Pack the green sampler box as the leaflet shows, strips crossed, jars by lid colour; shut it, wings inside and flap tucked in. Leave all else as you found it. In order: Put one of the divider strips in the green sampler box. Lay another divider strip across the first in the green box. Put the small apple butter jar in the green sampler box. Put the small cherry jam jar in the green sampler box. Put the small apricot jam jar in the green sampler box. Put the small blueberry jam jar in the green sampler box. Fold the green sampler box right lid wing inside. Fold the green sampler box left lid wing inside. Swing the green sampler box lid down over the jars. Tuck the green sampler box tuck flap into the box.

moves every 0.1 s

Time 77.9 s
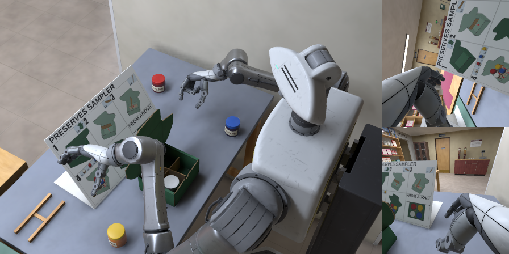C549 R497809552463580454420497560036t513515634i516586636m507547580r489544571e619783529 L418781444445576465570519431104t508516630i525381631m506381632r489380628e482798378

R491502552498519502500
R487502551498518501500
R481502548497518501500
R474502546497518502500
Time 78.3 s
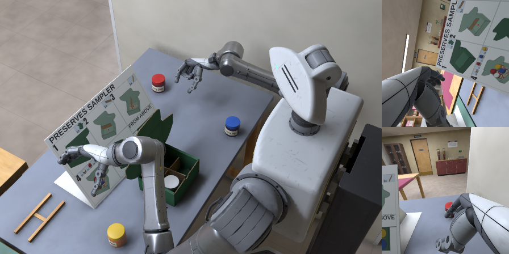C549 R490810574450577461438499579036t513515634i516586636m507547580r489544571e609786530 L418781444445576465570519431104t508516630i525381631m506381632r489380628e482798378

R467502541498517501500
R462501536498516501500
R459501532499515501500
R462501528499514501500
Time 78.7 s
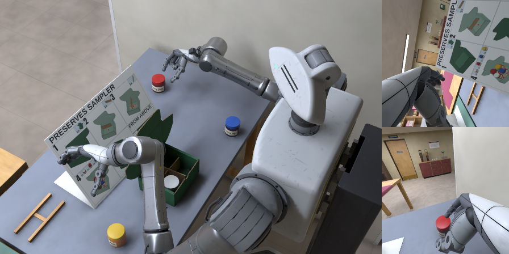C549 R474811590441575470457502590036t513515634i516586636m507547580r489544571e589789531 L418781444445576465570519431104t508516630i525381631m506381632r489380628e482798378

R470500520499510500500
R480499512500507500500
R489499504
hold
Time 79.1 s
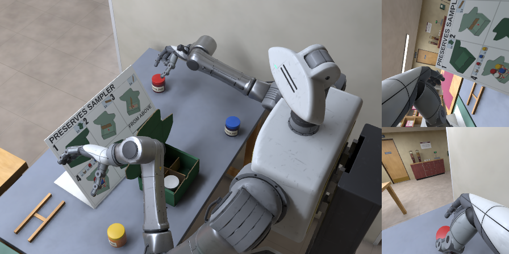C549 R467811596438574474464503593036t513515634i516586636m507547580r489544571e577789531 L418781444445576465570519431104t508516630i525381631m506381632r489380628e482798378

hold
hold
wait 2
R500498498
hold
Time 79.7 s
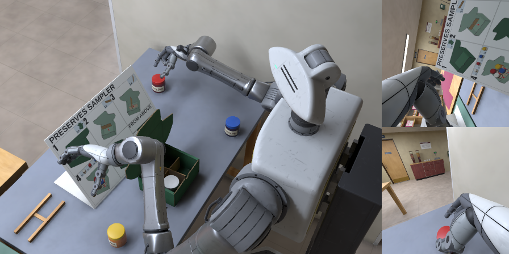C549 R467811595438574475464502593036t513515634i516586636m507547580r489544571e577789531 L418781444445576465570519431104t508516630i525381631m506381632r489380628e482798378

R500498498
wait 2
R499507500t500499500i500502500
R498516500t499496500i500505500
R497521500t499493500i500507500
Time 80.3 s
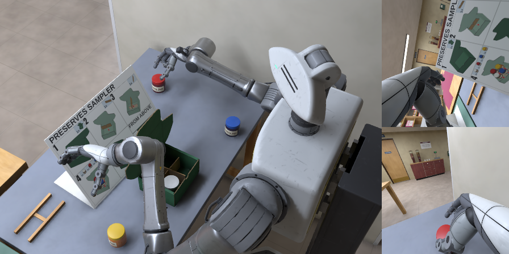C549 R466814596438574474464502593038t513514634i516588636m507547580r489544571e576789530 L418781444445576465570519431104t508516630i525381631m506381632r489380628e482798378

R498520500
R500517500
R501514499t500499500
R501508499
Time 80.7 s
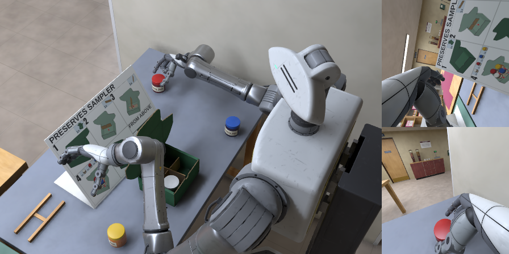C549 R466823596438574474464502593046t512508634i516593636m507547580r489544571e575790528 L418781444445576465570519431104t508516630i525381631m506381632r489380628e482798378

hold
hold
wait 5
Rt500503500i500497500
Rt501506500i500494500
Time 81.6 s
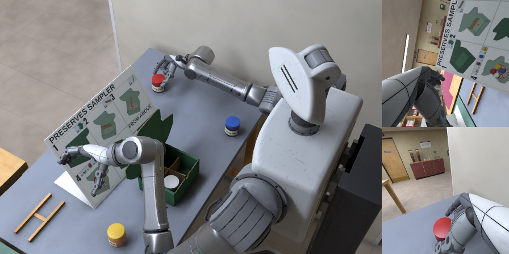C549 R466823596438574475464502593044t512509634i516592636m507547580r489544571e574790528 L418781444445576465570519431104t508516630i525381631m506381632r489380628e482798378

R501498499t501509500i500491500
Rt501510501i500490500
Rt501504501i501495500
Rt499497500i500499500
Rt500503499i501492499m500500499r500500499
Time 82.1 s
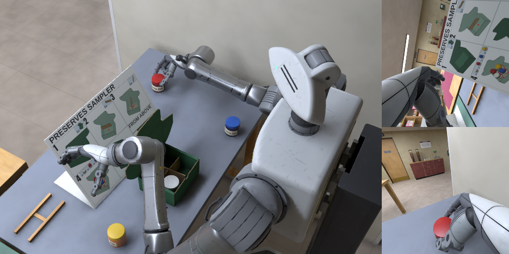C549 R466823596438574475464502593034t513515635i516585636m507547580r489544571e575790528 L418781444445576465570519431104t508516630i525381631m506381632r489380628e482798378

Rt500511498i501485498m500500496r500500497
Rt501516498i502483497
Rt501516498m500500497r500500497
R500492498t501518497i502482496m500500497r500500497
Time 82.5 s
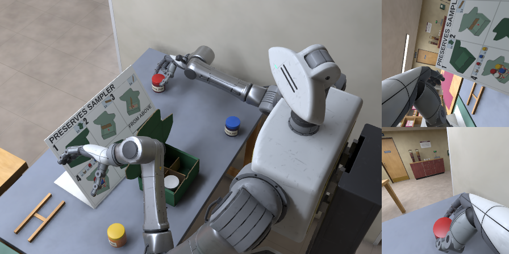C549 R466823596438574475464502593032t513516634i517581635m507547576r490544568e575790528 L418781444445576465570519431104t508516630i525381631m506381632r489380628e482798378

R500480498t501518497m500500497r500500497
R500466499t501518498m500500497r500500497
R501456499t501518498m500500497r500501497
R501457498t501518498m500500497r500501497
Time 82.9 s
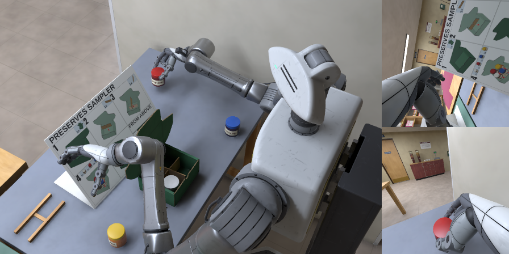C549 R466812596438574475465502593032t513515634i517581635m507547572r490544564e575789530 L418781444445576465570519431104t508516630i525381631m506381632r489380628e482798378

R501465499t501519497m500500497r500501497
R500478499t501519497m500501497
R500489499t501519497r499501498
Rt501519497
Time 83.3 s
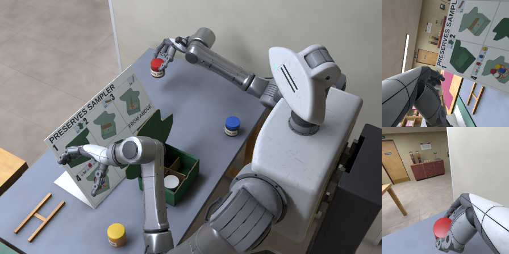C549 R466802596438575475464502593033t513516634i517581635m507548568r489545561e575787533 L418781444445576465570519431104t508516630i525381631m506381632r489380628e482798378

Rt501519497r500501499
Rt501519497
Rt501519497r500501500 B498502499
Rt501519497 B490508495
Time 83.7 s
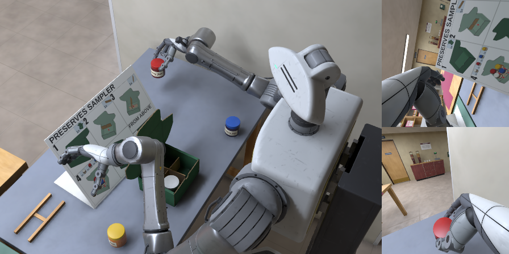C549 R466802596438574475465503593033t513516634i517581635m507548568r489547560e576787533 L418781444445576465570519431104t508516630i525381631m506381632r489380628e482798378

Rt501519497 B480516490
Rt501519497 B470524485
Rt501519497 B461531481
Rt501519497 B455536477
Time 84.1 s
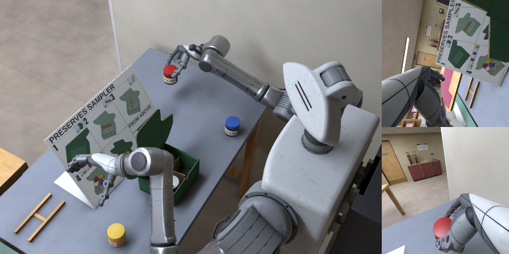C549 R482802584437574478469502595033t513516634i517581635m507548568r489547560e586787519 L426781434443576468567519428104t508516630i525381631m506381632r489380628e486798367

Rt502519497 B451540475
Rt502519497 B451541474
Rt502519497 B452539475
Rt502518497 B455536477
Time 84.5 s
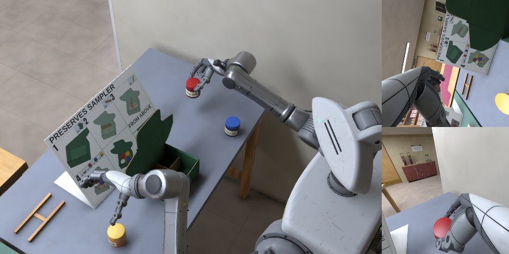C549 R504802565436574483476502597033t513516634i517581635m507548568r489547560e603787492 L437781420441576472561519423104t508516630i525381631m506381632r489380628e492798349

Rt502518497 B461531480
Rt502518497 B469525484
Rt502519497 B479517489
Rt502519497 B489509495
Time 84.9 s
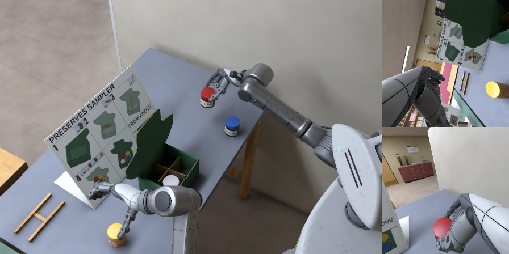C549 R516801553435574485480502598033t513516634i517581635m507548568r489547560e613787474 L443781411440576475558519421104t508516630i525381631m506381632r489380628e495798337

Rt502519498
Rt502518498
Rt502519497
Rt502519497
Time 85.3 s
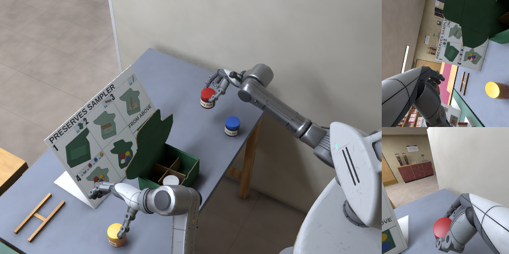C549 R515802554435574485480503598033t513516634i517581635m507548568r489547560e613787473 L443781412440576475558519421104t508516630i525381631m506381632r489380628e495798336

Rt502519497
Rt502518497
Rt502518497
Rt502518497
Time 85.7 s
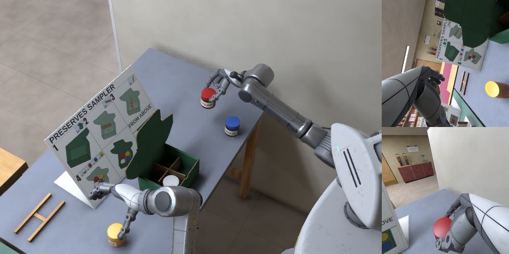C549 R516802554435574485480502598033t513516634i517581635m507548568r489547560e613787473 L443781411440576475558519421104t508516630i525381631m506381632r489380628e495798336

Rt502519497
Rt502519497
R500497495t502519497
R500495486t502518498
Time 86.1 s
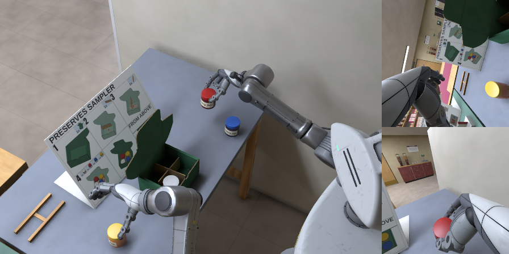C549 R516802553435574485480502598033t513516634i517581635m507548568r489547560e613787473 L443781411440576475558519421104t508516630i525381631m506381632r489380628e495798336

R499492475t502518498
R498488462500501500500t502519497
R495487453t502519497
R491489449500501501500t502519497
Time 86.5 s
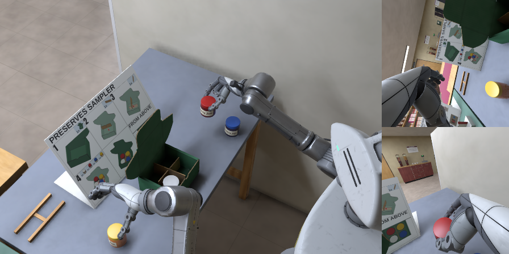C549 R514798537435574487482502598033t513516634i517581635m507548568r489547560e615792466 L443781411440576475558519421104t508516630i525381631m506381632r489380628e495798336

R487492449499501501500t502518497
R483495450499501500500t502519497
R479497451500501500500t502519497
R475501452t502519497
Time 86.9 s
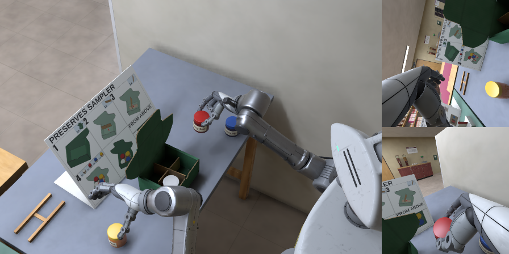C549 R507796516434574488484502599033t513516634i517581635m507548568r489547560e611799454 L443781411440576475558519421104t508516630i525381631m506381632r489380628e495798336

R473503453499501501500t502519497e480510475
R472503454t502518497e479509476
R472503455500501500500t502518497e484505485
R470502457500501500500t502519497e488501494
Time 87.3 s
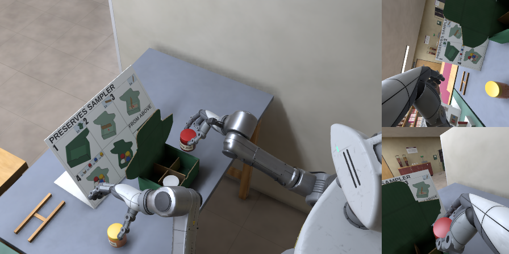C549 R495798497433574489486502599033t513516634i517581635m507548568r489547560e604803444 L443781411440576475558519421104t508516630i525381631m506381632r489380628e495798336

R468502460499501501500e487497501
R465501463499501501500e483495507
R462500467e478492511
R460499473500501501500e473489515
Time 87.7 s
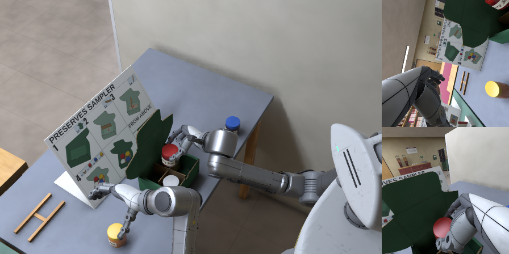C549 R480799482432573490488503599033t513516634i517581635m507548568r489547560e597802445 L443781411440576475558519421104t508516630i525381631m506381632r489380628e495798336

R462498479e473486518
R471498486e478487516
R482497491499500500500e484491508
R493498496e491496503
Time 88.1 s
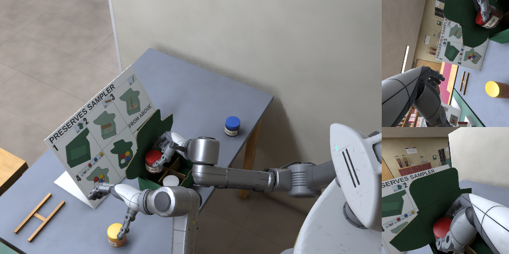C549 R469799477432573491489503599033t513516634i517581635m507548568r489547560e587797451 L443781411440576475558519421104t508516630i525381631m506381632r489380628e495798336

hold
hold
hold
hold
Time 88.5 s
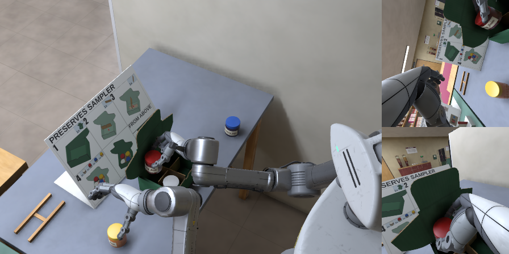C549 R469799477432573490489503599033t513516634i517581635m507548568r489547560e587797451 L443781411440576475558519421104t508516630i525381631m506381632r489380628e495798336

hold
R502499500
hold
hold
hold
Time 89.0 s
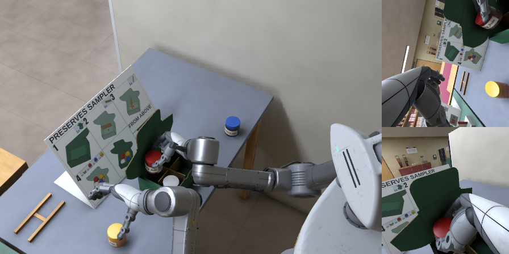C549 R469799477432573490489503599033t513516634i517581635m507548568r489547560e587797451 L443781411440576475558519421104t508516630i525381631m506381632r489380628e495798336

R500509501500500499500
R498520502
R499529501500500499500
R501531499e506504495
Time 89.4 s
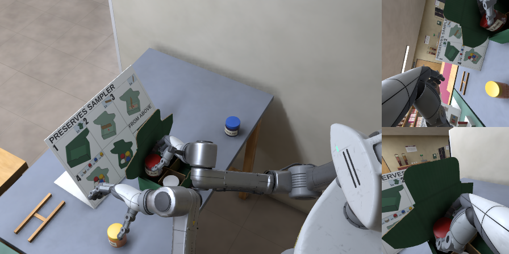C549 R468807478433574490489504599033t513516634i516581635m507548568r489547560e588798449 L443781411440576475558519421104t508516630i525381631m506381632r489380628e495798336

R503527498e507504496
R504521498e506504496
R502518497e504503495
R501518498
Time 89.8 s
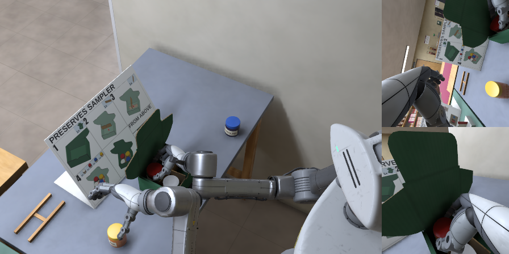C549 R469817477433574490489503599033t513516634i516581635m507548568r489547560e591800447 L443781411440576475558519421104t508516630i525381631m506381632r489380628e495798336

R500515499
R501512500
hold
R501501500
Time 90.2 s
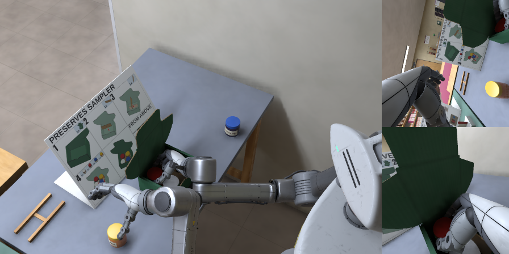C549 R469823477433574490489503599033t513516634i517581635m507548568r489547560e592800445 L443781411440576475558519421104t508516630i525381631m506381632r489380628e495798336

hold
hold
Rt502514499i501487498 L499498493505502499500
R501498500t501505500i500496500 L498496486511503497500
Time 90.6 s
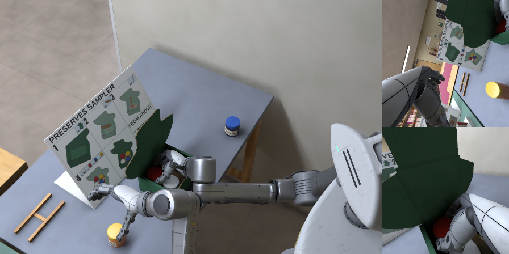C549 R469823477433574490489504599033t513515634i517581635m507548568r489547560e591800445 L443780410440578480556522421104t508516630i525381631m506381632r489380628e496799335

R501489499t500499500i500501500 L498494481514504496500
R500479499 L497494480515505496500
R500467499e494494510 L497494479516505496500
R501462497501499499500t500499500i500503500m500500502r500499502 L497494478517505496500
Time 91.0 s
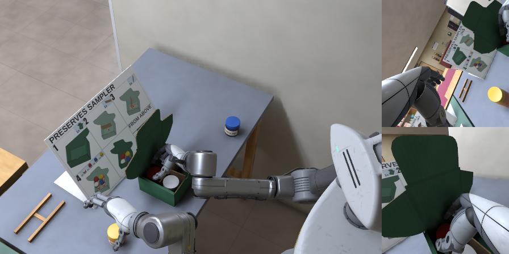C549 R469813477433574490489503599035t513514634i517582635m507548568r489547560e590799447 L441779402445583502553537424104t508516630i525381631m506381632r489380628e500802322

R503469488505495496500t500501500i500504500m500499506r500498505 L497494479517505496500
R503479477509491493500m500498508r500499506 L497495479516505496500
R503490472511489491500m500499508r500499506 L497495479516505496500
R503497471511489491500m500500505r500499505 L497495479516504496500
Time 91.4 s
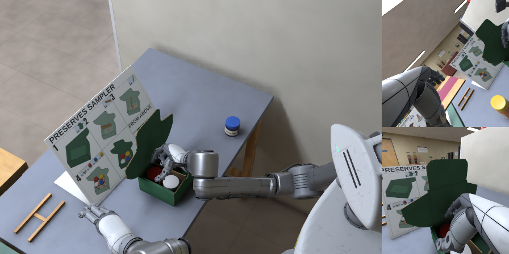C549 R470806468442581493477492597035t513515634i517586635m507546578r489545568e589798450 L440776394451583526550552430104t508516630i525381631m506381632r489380628e506804307

R502500471511488491500m500501503r500498504e497496507 L497495480516504496500
R501500473512488491500e494494509 L497496480516505496500
R499500475512488491500m500500501 L498496482514504496500
R496501476511488490500r500500501 L499497486511503497500
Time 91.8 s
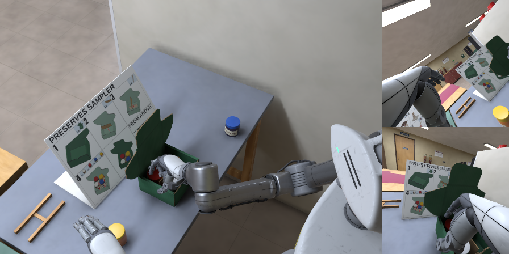C549 R470807457454589499459479589035t513515634i517586635m507547580r489543571e587796452 L439775387458578546549563440104t508516630i525381631m506381632r489380628e513803293

R494500478511488490500 L499498493506502499500
R494500479511488491500 L500499498
R493500480511488491500 L501499500500500500500
R492501481511488491500e482489506
